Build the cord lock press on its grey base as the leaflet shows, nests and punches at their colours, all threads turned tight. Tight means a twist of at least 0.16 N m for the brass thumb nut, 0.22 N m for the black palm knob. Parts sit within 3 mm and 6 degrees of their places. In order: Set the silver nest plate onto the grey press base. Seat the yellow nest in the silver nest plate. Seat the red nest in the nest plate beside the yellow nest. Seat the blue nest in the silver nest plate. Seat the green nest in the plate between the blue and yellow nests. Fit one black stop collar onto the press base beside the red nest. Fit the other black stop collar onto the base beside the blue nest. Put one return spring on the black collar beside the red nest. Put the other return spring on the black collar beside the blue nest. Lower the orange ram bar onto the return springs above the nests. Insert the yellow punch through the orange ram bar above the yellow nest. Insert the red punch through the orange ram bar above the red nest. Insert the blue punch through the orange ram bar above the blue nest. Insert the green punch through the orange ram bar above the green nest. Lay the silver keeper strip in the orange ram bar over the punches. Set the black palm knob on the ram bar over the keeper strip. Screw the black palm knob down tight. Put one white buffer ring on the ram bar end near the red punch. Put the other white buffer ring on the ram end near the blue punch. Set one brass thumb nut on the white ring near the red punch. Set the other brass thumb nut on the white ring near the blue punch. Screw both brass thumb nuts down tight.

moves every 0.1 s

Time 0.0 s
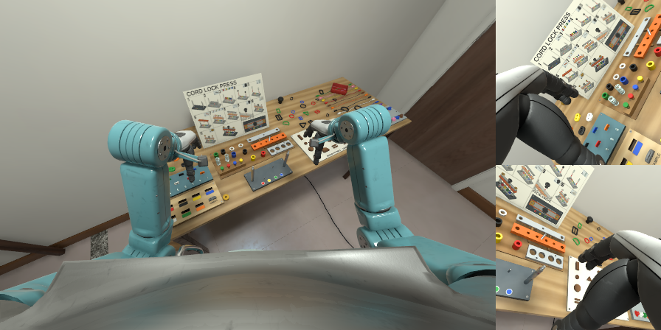C557 R553608338500600500496500600096t515488623i521606624m504606625e578604263 L460600319500600500504500400096t515512623i521394624m504394625e443608255 E498556

hold
B500497502
B501489509
B502477517
B504466525
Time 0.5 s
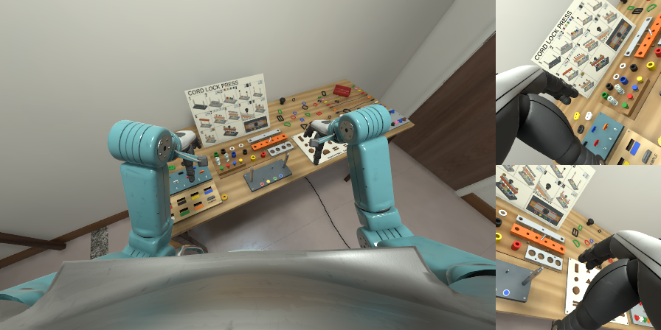C557 R554608338500600500496500600096t515488623i521606624m504606625e578604262 L461600319500600500504500400096t515512623i521394624m504394625e442608255 E498556

B505456533
B506448539
B506442544
B507438547
B508436549
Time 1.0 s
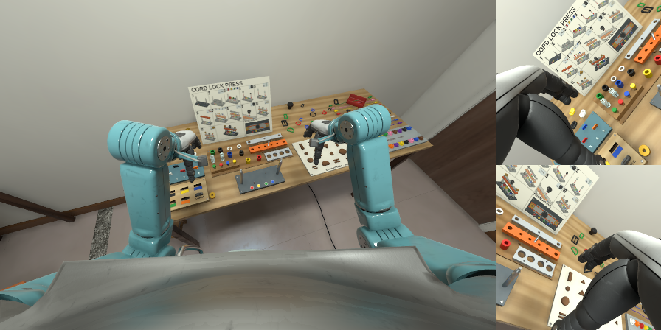C556 R553608338500600500496500600096t515488623i521606624m504606625e576604261 L460600319500600500504500400096t515512623i521394624m504394625e440608256 E498556

B509435550
B508437549
B507440545
B506446541
B506454536
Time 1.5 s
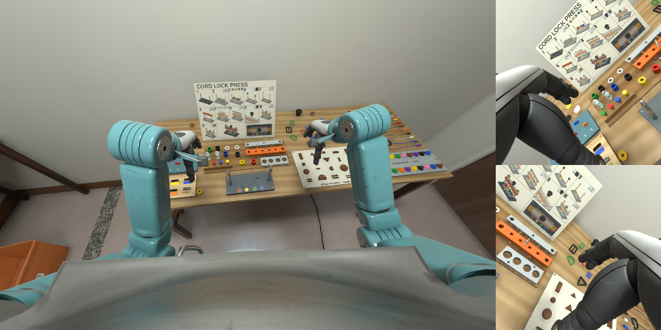C556 R553608338500600500496500600096t515488623i521606624m504606625e576604262 L460600319500600500504500400096t515512623i521394624m504394625e440608255 E498556

B505463529
B503472521
B501483513
hold
hold
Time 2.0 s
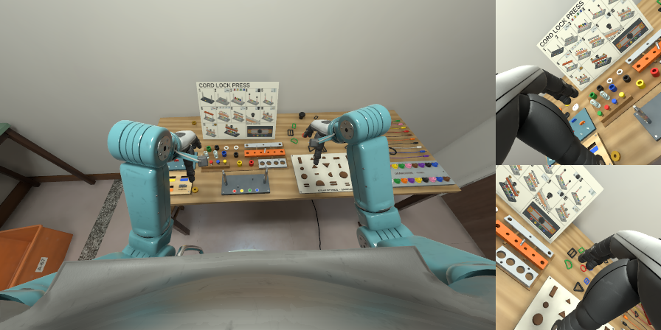C557 R553608338500600500496500600096t515488623i521606624m504606625e578604263 L460600319500600500504500400096t515512623i521394624m504394625e443608255 E498556

hold
hold
hold
hold
hold
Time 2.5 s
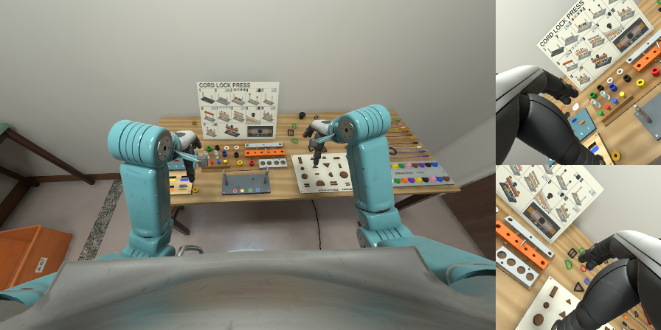C557 R553608338500600500496500600096t515488623i521606624m504606625e578604263 L460600319500600500504500400096t515512623i521394624m504394625e443608255 E498556

hold
hold
hold
L500500500500501500500
L502499502501503501500
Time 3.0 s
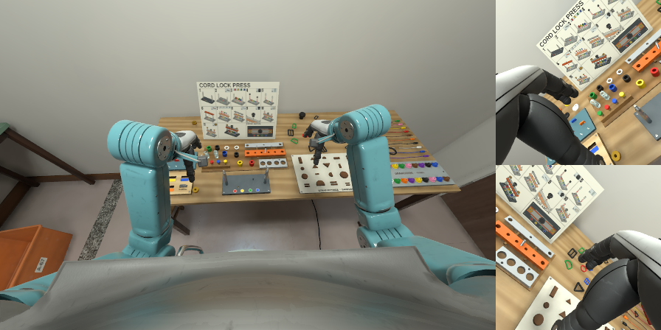C557 R553608338500600500496500600096t515488623i521606624m504606625e578604263 L460600319500600500503500400096t515512623i521394624m504394625e443608255 E498556

L505497506503507502500e493498506
L509494509504513504500e487497510
L511493511505518506500e482495513
L514492512506522507500e478492516
L517493512506526508500e473490518
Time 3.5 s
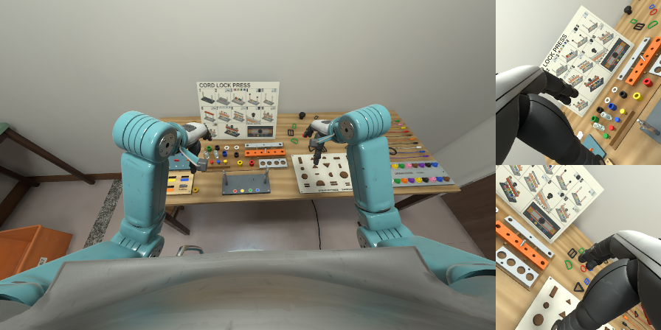C557 R553608338500600500496500600096t515488623i521606624m504606625e578604263 L466596325491599510473507404096t515512623i521394624m504394625e436606260 E498556

L518494511506530510500e469487520
L517496509505533511500e465483521
L515499506504534511500e462479522
L511502503502534510500e459475521
L505505500499533510500e457470519
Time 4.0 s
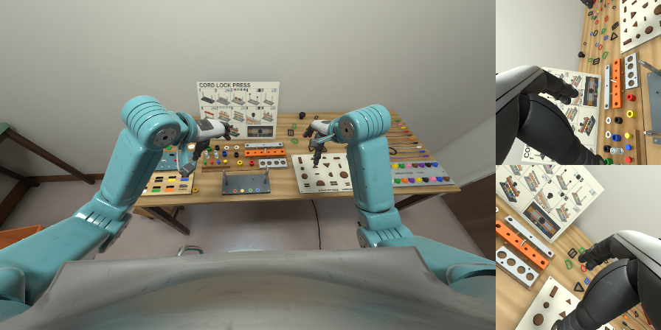C557 R553608338500600500496500600096t515488623i521606624m504606625e578604263 L473595329482595525422502437096t515512623i521394624m504394625e417596272 E498556

L498507497497532509500e456464516
L491507495494529507500e455461512
L483506493492525504500e456458507
L476502493490520501500e457456502
L472497494489515498500e459455497
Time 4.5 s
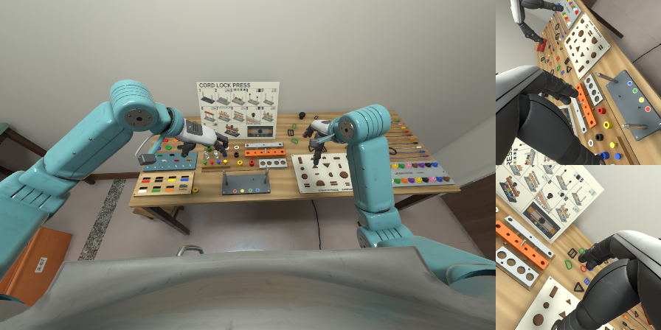C557 R553608338500600500496500600096t515488623i521606624m504606625e578604263 L466598325485597521403489479096t515512623i521394624m504394625e395575277 E498556

L469491495489510494500e462455491
L468486497490505491500e465457485
L468481500492500489500e469460481
L469476502494496487500e473464478
L470473505496493486500e476469475
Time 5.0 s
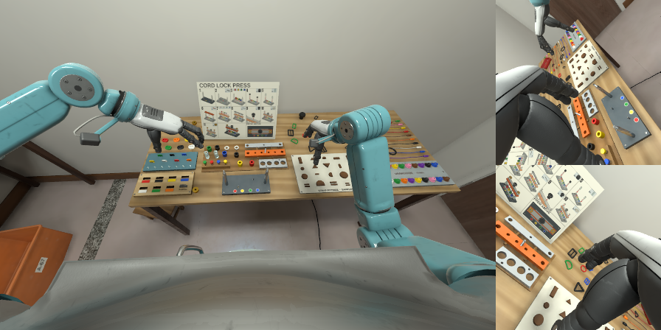C557 R553608338500600500496500600096t515488623i521606624m504606625e578604263 L450589325504600508402505482096t515512623i521394624m504394625e377553269 E498556

L471471507498491485500e479472473
L472470508499489485500e483476474
L473471509500489486500e487481476
L476474509502490487500e490486478
L479477508503490489500e492489480
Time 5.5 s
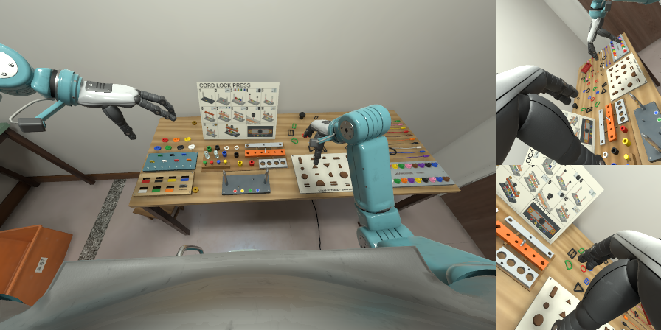C557 R553608338500600500496500600096t515488623i521606624m504606625e578604263 L436574329527595512411530465096t515512623i521394624m504394625e368542256 E498556

L482481507502492492500e494493484
L487486505502494494500e496494489
L492492503501496496500
hold
hold
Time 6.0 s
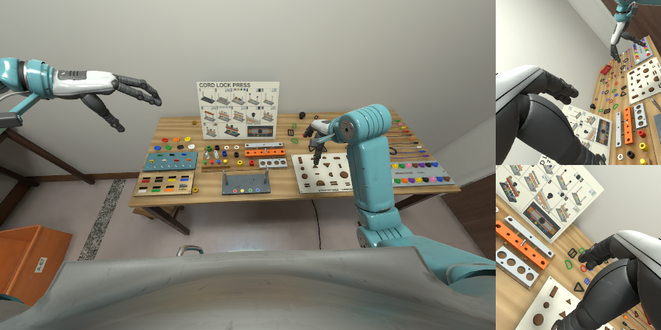C557 R553608338500600500496500600096t515488623i521606624m504606625e578604263 L432568331534593517417538458096t515512623i521394624m504394625e367539251 E498556

hold
L500500500
R498498501501497500500
R493495504501493499500e505496505
R488492506502487498500e510492510
R484490507503482497500e514489513
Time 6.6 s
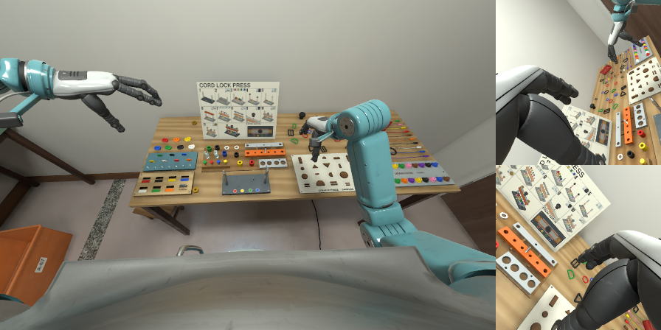C557 R551606340501600502486499599096t515488623i521606624m504606625e580603265 L432568331534593517417537459096t515512623i521394624m504394625e367539251 E498556

R481488507504477496500e518486516
R478486506505472495500e522481519
R478486504504469494500e525476520
R480487500503468494500e527471520 L500500500
R483488496502467494500e530467519
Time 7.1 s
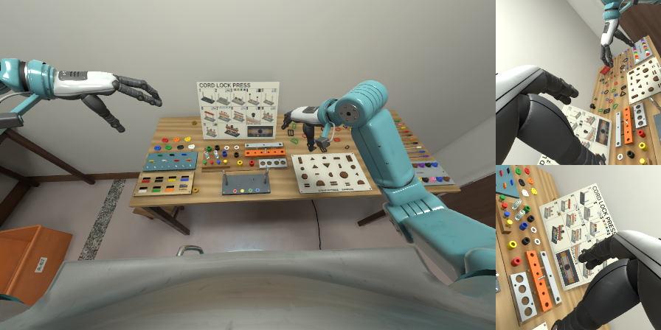C557 R539599342509599512434497575096t515488623i521606624m504606625e592592275 L432568331534593517417537459096t515512623i521394624m504394625e367539251 E498556

R489490493500467495500e532463517
R496491491498468497500e533459513
R503491489497471499500e533457508
R510489488496476501500e533455503
R516487488495481503500e532455498
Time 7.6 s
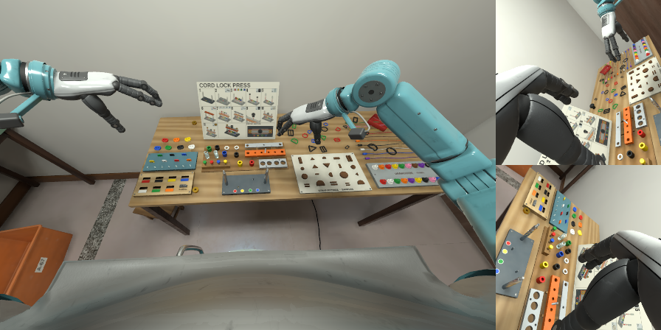C557 R539593337506599513406502533096t515488623i521606624m504606625e609570281 L432568331534593517417537459096t515512623i521394624m504394625e367539251 E498556

R520484490494486506500e530456493
R522481492495490509500e527459488
R524477496496495511500e525463483
R525475498497499512500e522467480
R525475501499502513500e519472478
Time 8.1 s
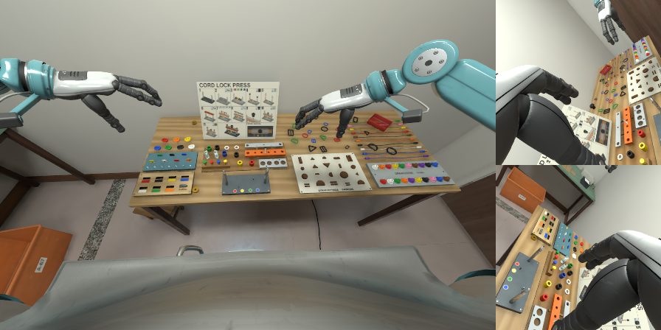C557 R551582334488599506403487522096t515488623i521606624m504606625e623549274 L432568331534593517417537459096t515512623i521394624m504394625e367539251 E498556

R524475503500505514500e517477476
R522476504501507513500e513480479
R520478505502507511500e510487481
R518481505502506510500e508490483
R515486504502505508500e506494486
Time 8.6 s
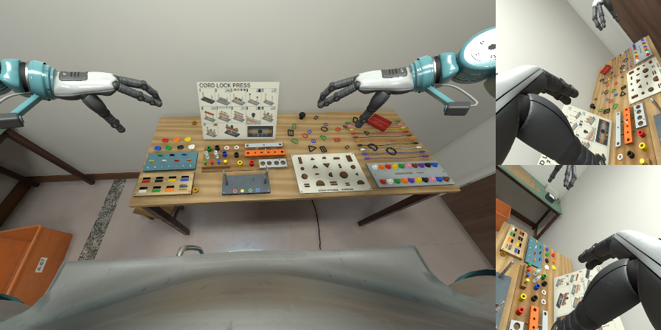C557 R561570337468594512412466532096t515488623i521606624m504606625e630540263 L432568331534593517417537459096t515512623i521394624m504394625e367539251 E498556

R510490503501504505500e504495491
R505495501500502502500
hold
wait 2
R500501500 L500501500
R500504500e500506500 L500504500e500507500
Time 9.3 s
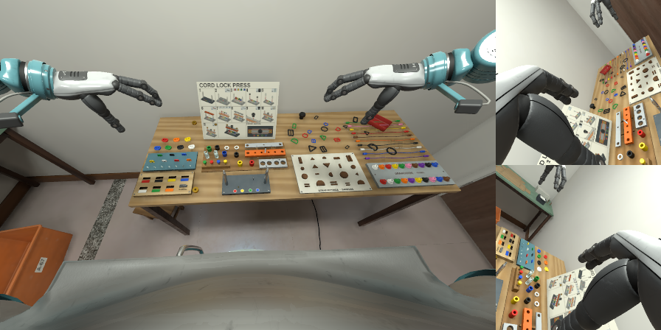C557 R563568337465593513414463534096t515488623i521606624m504606625e631539261 L432568331534593517417537459096t515512623i521394624m504394625e367539251 E498556

R500508500e500514500 L500508500e500515501
R499514500e500520501 L500513500e500520501
R499518501e500523501 L500517501e500523501
R500522500e500525501 L500522501e500526501
R500526500e501526500 L500526500e500527501
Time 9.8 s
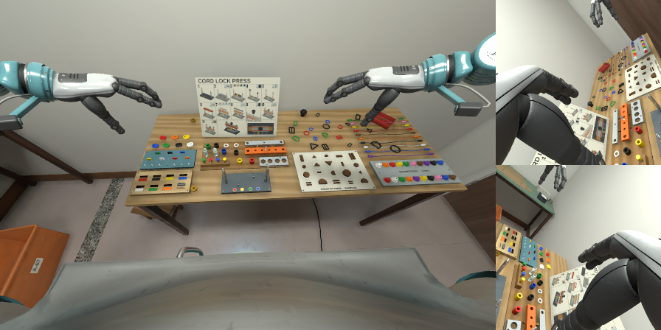C557 R563569336465593513414463534096t515488623i521606624m504606625e631542260 L432569330534593517417537458096t515512623i521394624m504394625e367542250 E498556

R500526500e501527500 L500527500e499527500
R500524501e501527501 L500525500e499526501
R500524501e501526501 L500524500e499526501
R500523500e501525500 L500523500e499525501
R500522500e501524500 L500522500e499524501
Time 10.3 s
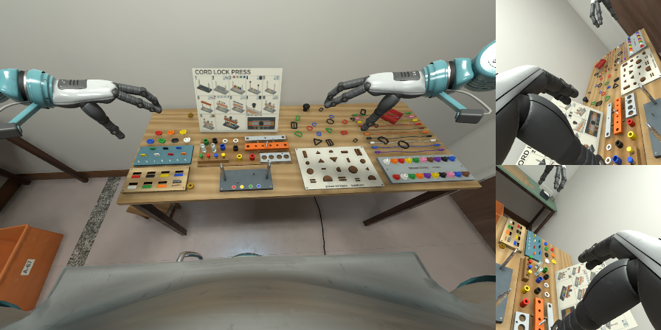C557 R563570333465593513414463534096t515488623i521606624m504606625e631543258 L432570327533593517417537459096t515512623i521394624m504394625e366544247 E498556

R500522500e501524500 L500522500e499523501
R500522500e501523500 L500523500e499523501
R500522500e501522500 L500521501e499522502
R500520500e501521501 L500519501e499521502
R500521500e501521501 L500521500e499522501
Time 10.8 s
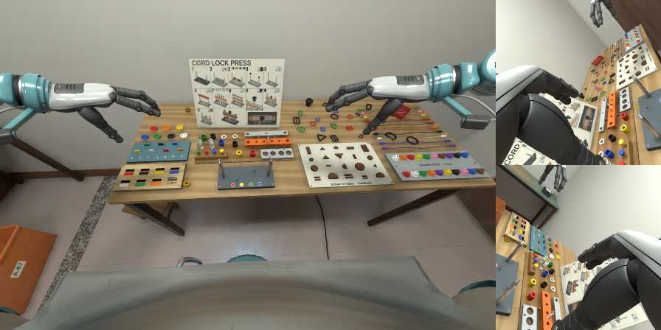C557 R563570330465593513414463534096t515488623i521606624m504606625e632544254 L432570324534593517417537458096t515512623i521394624m504394625e366544245 E498556

R500521500e501521501 L500521500e499521501
R500521500e501520501 L500521500e499520501
R500520500e501519501 L500520500e499519501
R500518500e501518501 L500519500499500500500e499519501
R500518500e501517501 L500517500e499517501
